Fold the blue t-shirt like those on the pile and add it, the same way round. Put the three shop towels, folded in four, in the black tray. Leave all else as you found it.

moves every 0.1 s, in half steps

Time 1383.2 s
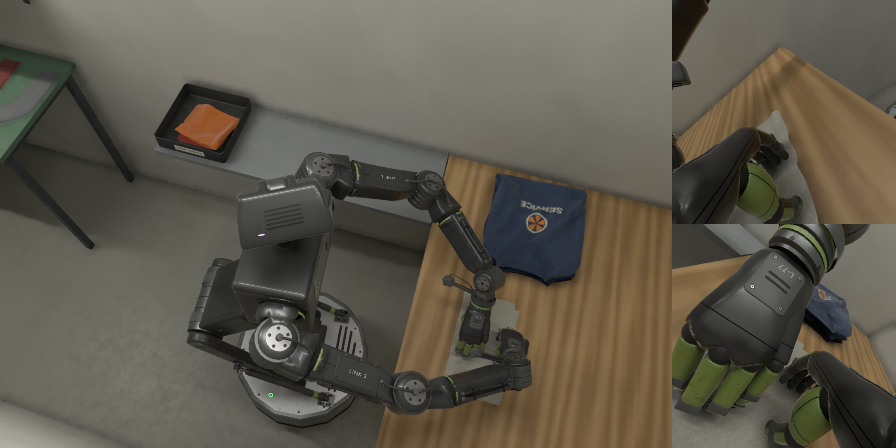C562 R616862345501600501536498593050t515514624i521580625m504579626r488580622l472582609e539796302 L590862352500600498527502596050t515485625i521421625m504421625r488420622l472418609e562799438

Lt501500500
hold
Rm500501500
Lm501499500
hold
Rt500513500i500488500m500488500r500488500l500488500 Lt500488500i500512500m500512500r500512500l500512500
Rt500512500
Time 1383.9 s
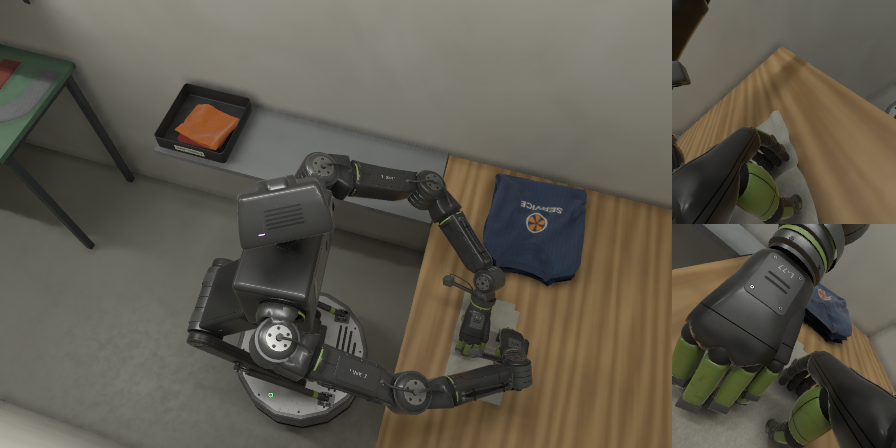C562 R616862345501600501536498593040t515519625i521573626m504573626r488573622l472574609e539796302 L590862352500600498527502596039t515481625i521427626m504427625r488427622l472425609e562799438

Rt500511500i500493500m500489500r500493500l500491500 L497508502t500492500i500508500m500508500r500507500l500506500
R496506501t501514497i500494498m500497499r500495500l500495500 Lt502486497i500507498m500503499r500505500l500505500
Rt503526492i499487496m500494498r500495500l500495500 Lt503474492i499513496m500506498r500505500l500505500
Rt504531488i499483495m500492497r500495500 Lt504469488i499516495m500508497l500505500
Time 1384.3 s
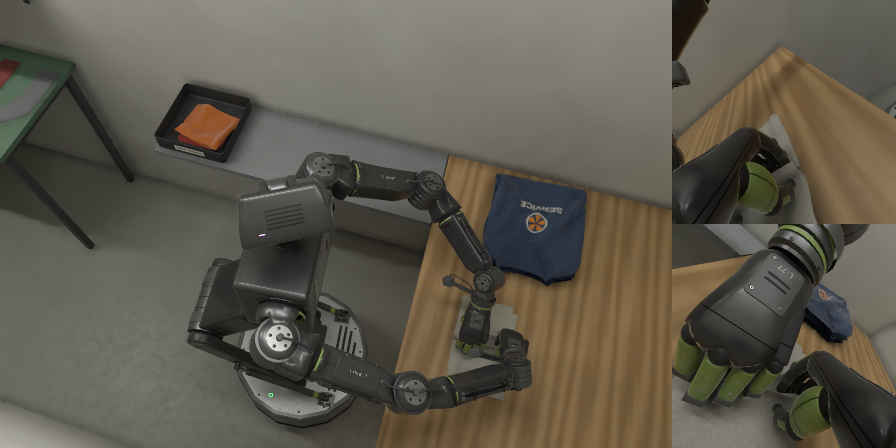C562 R616863345501600502536498593007t516540620i521560623m504564624r488565622l472566609e539796302 L590863352500600498527502596007t516459620i520440623m504435623r488435622l472433609e562800438

R496504501t502518493i500489497m500494498r500496500l500497500 Lt502481492i500511497r500504500l500504500
R494504499t500505499i500495499m500497500r500496500l500497500 Lt501494498i500506499m500503500r500503500l500503500
Rt500500501i500497500m500499501r500496500l500496500 L498506504t500500501i500504500m500501501r500503500l500503500
R496506501t499496502i500498500 Lt500504502i500502500r500503500l500503500
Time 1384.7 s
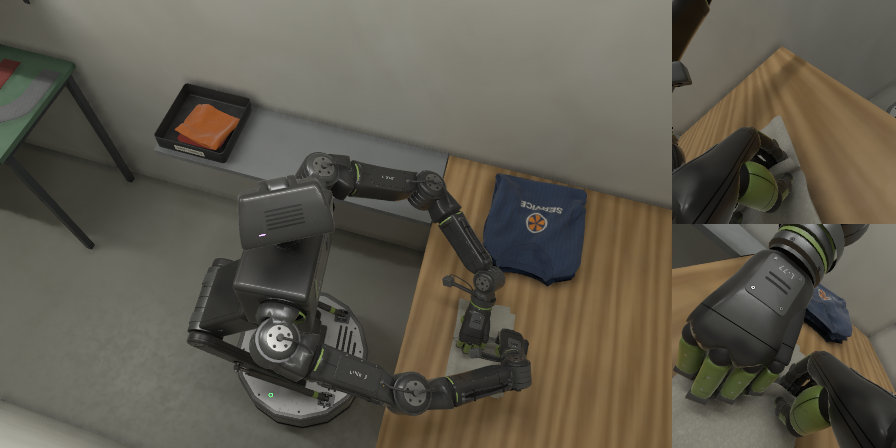C562 R616863345501600502536498593002t517543620i521559623m504562624r488560622l472562609e539796302 L590863351500600498527502596003t516457620i521441623m504438624r488439622l472437609e562800438

R497508500t499495503i500499501r500497500l500497500 Lt499505503i500501501m500500501r500503500l500503500
Rt499494503i500500501m500500501 L498508504t499506503i500500501r500503500
Rt499494502i500502501r500498500 Lt499505502i500499501l500502500
Ri500502501r500498500l501498500 Lt500504501m500500501r500502500l500502500
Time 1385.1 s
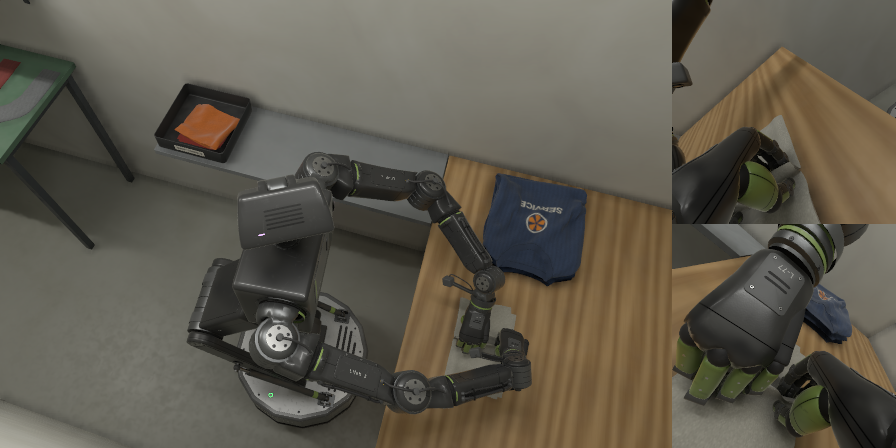C562 R616863345501600502536497593005t516539622i521558624m504560624r488558622l472560609e539797303 L590862351500600498527502596008t515462623i521441624m504438624r488442622l472440609e562800438

Lt500504501
Rt499495502i500502501 Li500498501
Rt499495502i500503501m500501501 Lt500504501m500499501
Rt499495502
hold
R495510496m500501501 Lt500503501
Rt500502500i500498500m500499501r500499500 Lt501495499i500501500m500501500
R495508496t501513495i500492498m500496499 L498508504t502484495i500507498m500504499
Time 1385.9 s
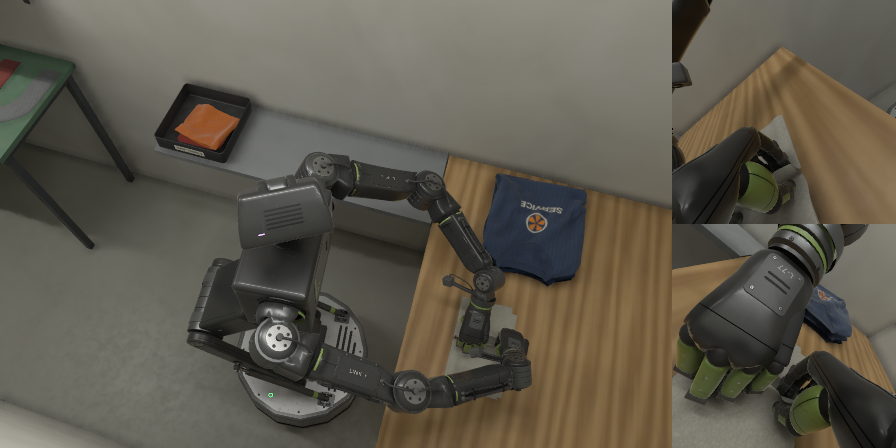C562 R616863345501600502536498593005t516539623i521557624m504560624r487557622l473558609e539797303 L590862351500600498527502596008t516463623i521442624m504439624r488443622l473441609e562800438

Rt503525489i499486495m501492498r500498499l500499500 Lt503473488i500513495m500507497
Rt503526487i499485494m501492497l500498500 L498506504t503475487i499514494m500508497r500501500l500501500
Rm500492497 Lt503476488r500502500
Rt503525487i500484493r500498500l500498500 L498506504i499515495l500502500
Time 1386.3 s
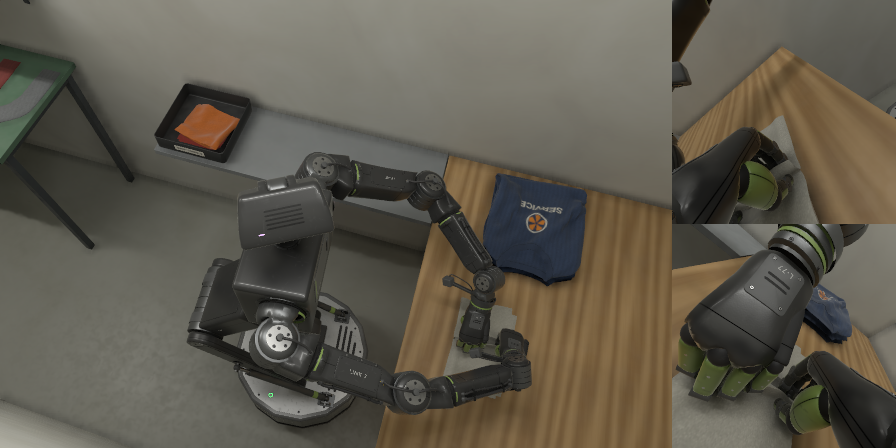C562 R616863345501600502536498593000t516542622i520556624m504557624r487555621l473556609e539797302 L590862351499600498527502596000t515458621i520443624m504442624r488443622l472442609e562800438

R496506498t503525487m500492497 Lt504476488m501507498r500502499
Rt503526487r500498500 Lt504475487i500516494r500503499l500502500
Ri498483493m501492497r500498500l500499500 Li500517493m501508497l500502500
L498508504t504474487r500503500
R494508499m501491497l500499500
Rr500498499 Ll500501500
Rt503527486i498482493l500499500 L498506504
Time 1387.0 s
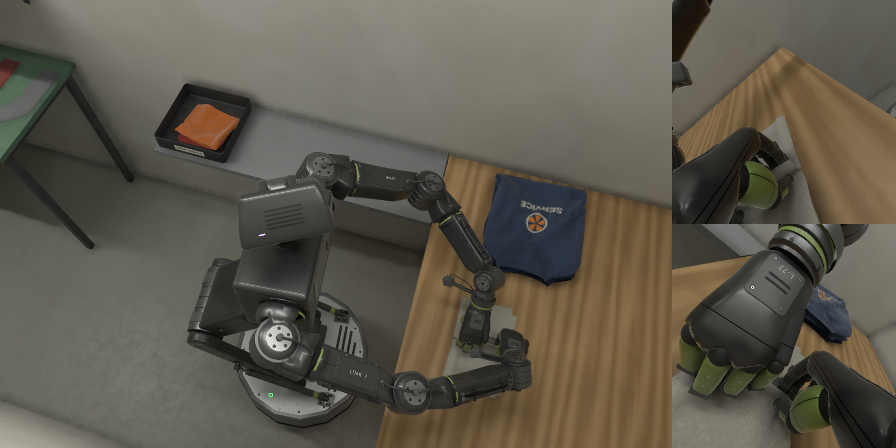C562 R616863345501600502536498593000t517542622i522556625m505556624r487553622l473554609e539796302 L590862351499600498527502596000t516458622i520443624m505443624r487445622l472445610e562800438

hold
Lr500502499
R494508499m500491496r500498500l500499500
Rt502528486i498482492
Lm500508497
hold
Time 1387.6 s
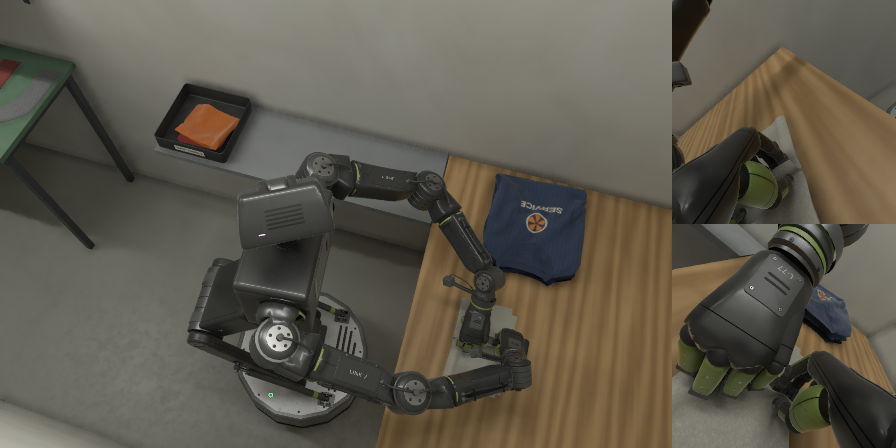C562 R616863345501600502536498593000t518541622i528554625m505556625r487552622l472553609e539796302 L590862351499600498527502596000t516458622i520443624m504443624r487445622l472445610e562800438

Rt501529485i493484493m500490496 Lt504473486
Rr501498500 Li499518493l500501500
Lr500502499
R496508498i493482492l500499500 L498508504t504473486
Rr500499499 Lr501503500
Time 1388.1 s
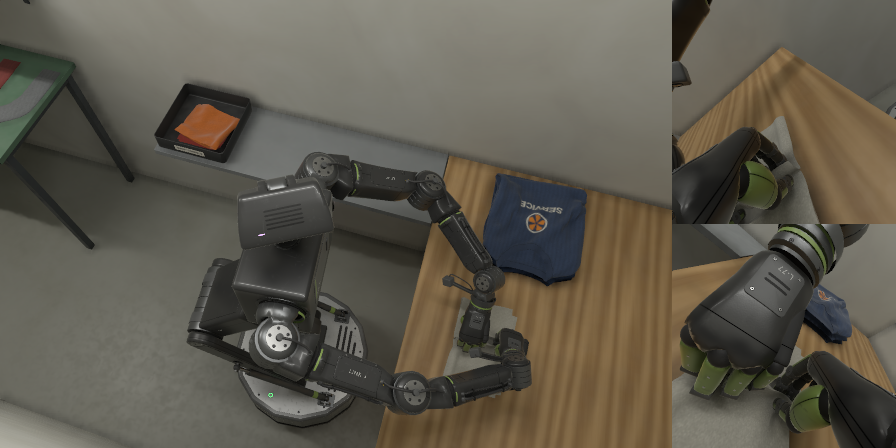C562 R615863345501600502536498593000t516542622i522556625m504555625r488551622l472552609e539796302 L590862352499600498527502596000t515458622i518443625m504444624r487446622l472445610e562800438

Lm500508496
Ri504480492 Li502518493
Lr500502499
Rr500499500 Lt504472486
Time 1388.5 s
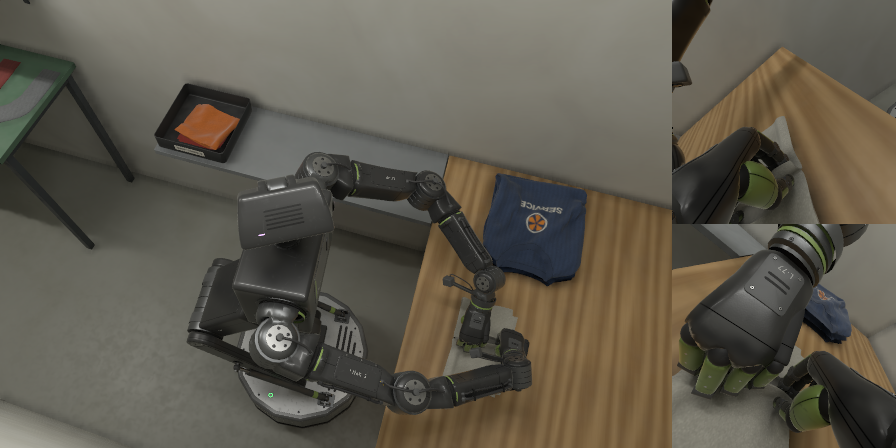C562 R616862345501600502536498593000t518543622i522557626m504554624r487551622l472552609e539796302 L590862351499600498527502596000t516458622i521443625m503444624r488447623l472446610e562800438

Ll500501500
hold
Lm501509496
R493506500 L495506503i497518492
R494500499498498501500 L495500503
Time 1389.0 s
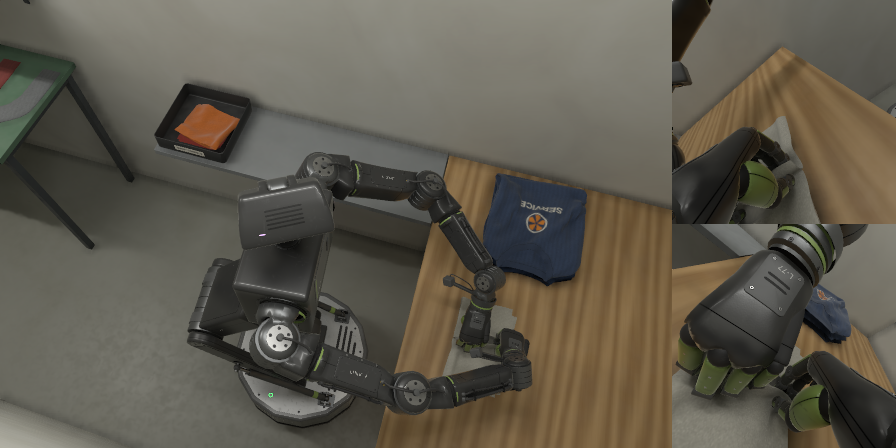C562 R616862345501600502536498593000t519543622i526556626m504553624r487550622l472552609e539796302 L590862351499600498527502596000t516458622i521443625m503444625r487447622l472447610e562800438

R494492499 L498492504r500502499
R494480499 L500482503
R496470498t500527486r500499500l500499500 L498472501
R497464500498500501500 L496464501
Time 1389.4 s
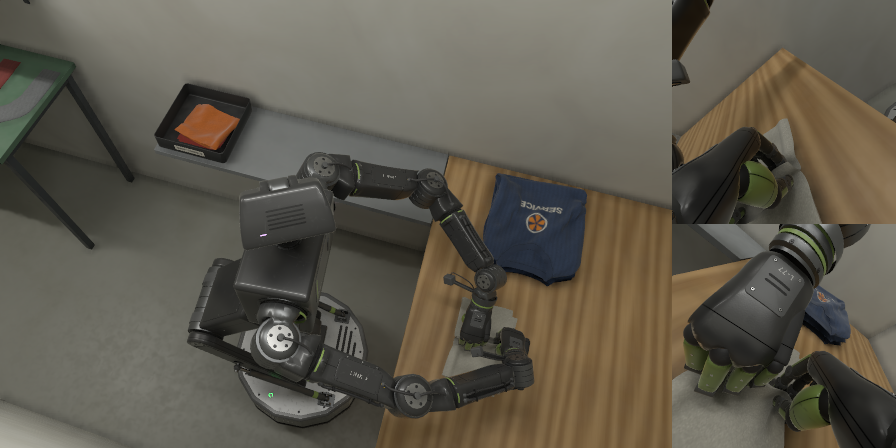C562 R615859345500600502536498593000t519545622i526556626m504552624r487550622l472552609e539795300 L590859352499600498527502596000t514458622i517443625m503444624r487447622l472446610e563798439

R498462501i493480491m501493497 L496462501502498499500
R497462502 L496464501
R496462501t501527485 L497464500
R496462501 L497464500
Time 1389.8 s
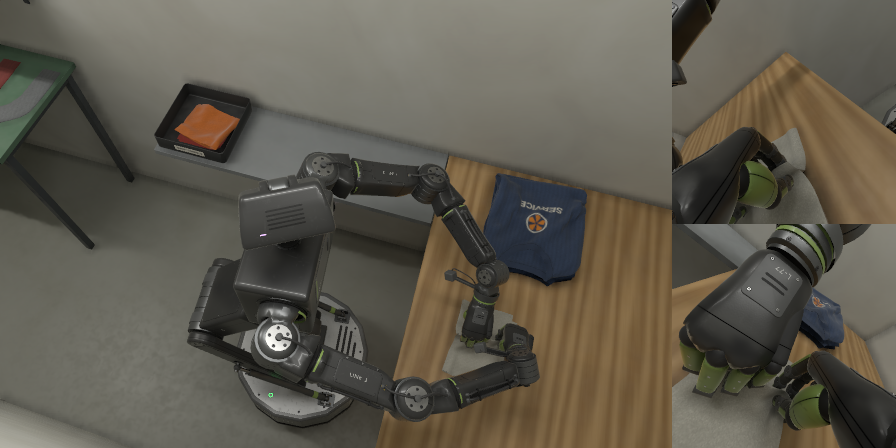C562 R615852345500600501535499593000t520545622i529556626m505552624r487549622l472551609e539791298 L590852352500600499526501596000t514458622i517443625m503444624r487447622l472446610e564794440

R496462501 L496464501
R496462501 L496462501
R496462501 L496462501e506478501
R496464501 L496464501e506476501
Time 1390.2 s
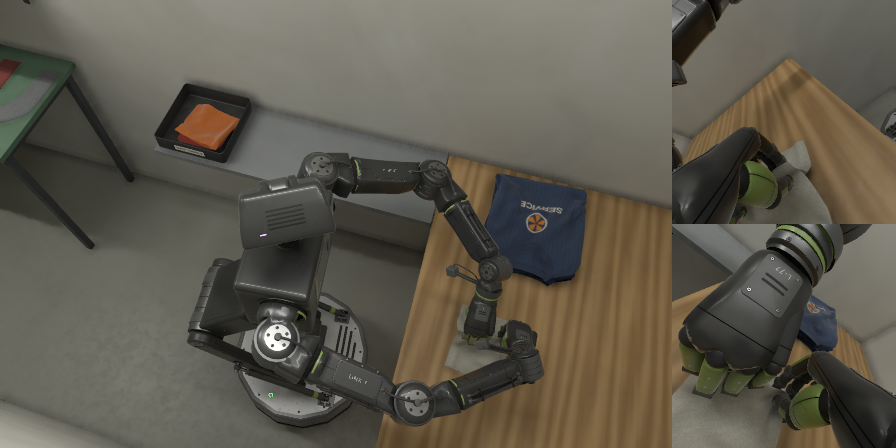C562 R615844345500600501536499593000t520545622i529556626m505552624r487549622l472551609e539787295 L590844352500600499526501596000t514458622i517443625m503444624r487447622l472447610e565790441

R494462502 L496464501
R494462502e501476494 L494464502
R494462502 L494462502
R493464500 L493462500
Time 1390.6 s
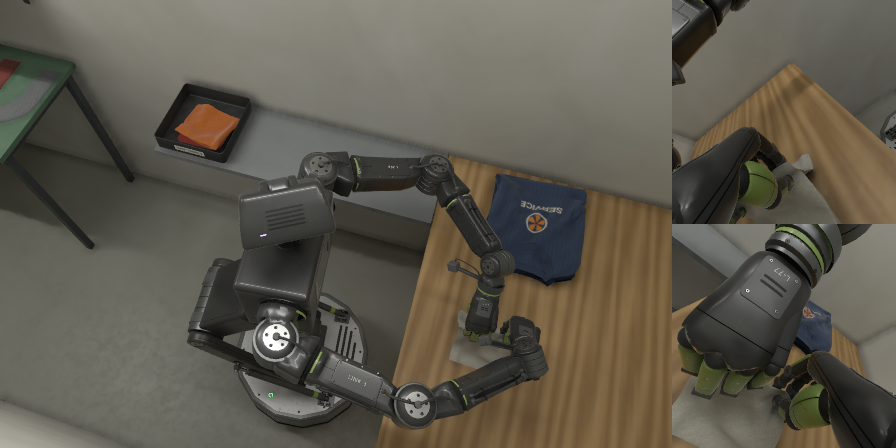C562 R614837345500600501536499593000t520545622i529556626m505552624r487549622l472551609e539782293 L589837352500600499527501596000t514458622i517443625m503444624r487448622l472447610e565786442

R491464501 L493464500
R491464501 L491466501
R490464503 L490464503
R488464501 L490464503
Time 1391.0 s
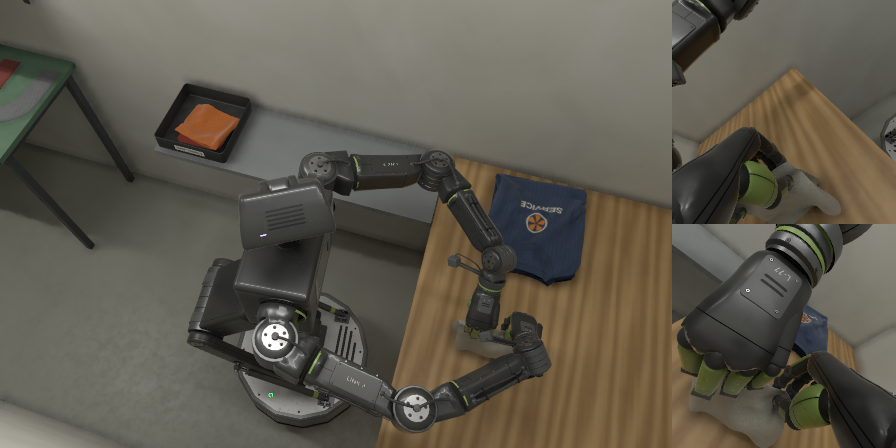C562 R613829345500600501536499593000t520545622i529556626m505552624r487549622l472551609e539779291 L587829352500600499527501596000t514458622i517443625m503444624r487448622l472447610e566783443

R487464502497500500500 L487464502
R487464502 L486464500
R487464502 L487464502
R486466500 L487466502501502502500
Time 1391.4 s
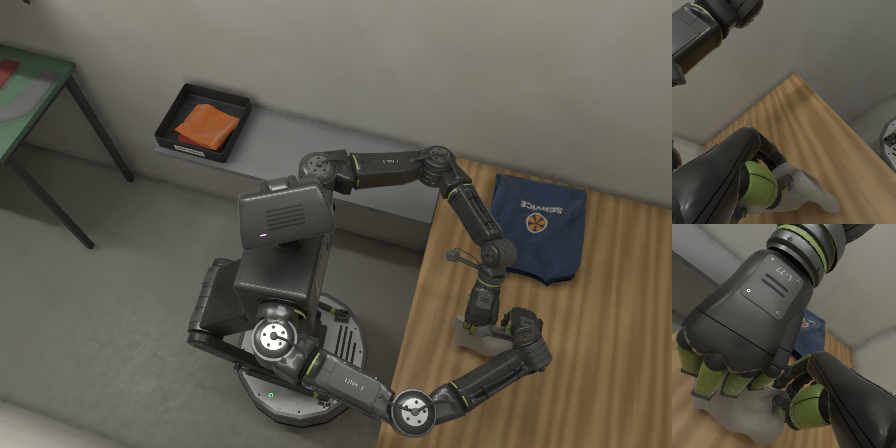C562 R611822346500600500536500593000t520545622i529556626m505552624r487549622l472551609e538775288 L585822352500600499527501596000t514458622i517443625m503444624r487448622l472447610e566780444

R486466500e497478492 L487466502e502478499
R485466503 L486466500
R485466503 L484466502502500499500
R484466502500502500500 L482468503
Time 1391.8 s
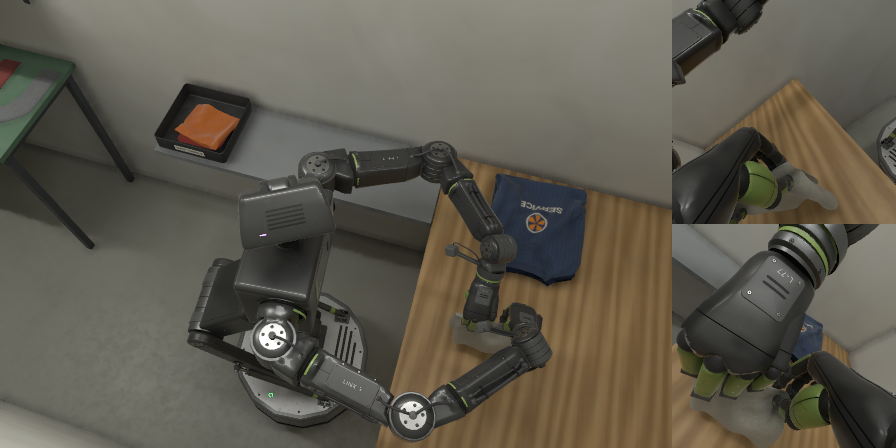C562 R608815346500600500536500593000t520545622i529556626m505552624r487549622l472551609e536771286 L582815353500600500528500596000t514458622i517443625m503444624r487448622l472447610e566775445

R482466503 L482468503
R481466501 L482466503
R481468501498500501500 L482468503
R482470503 L482472503
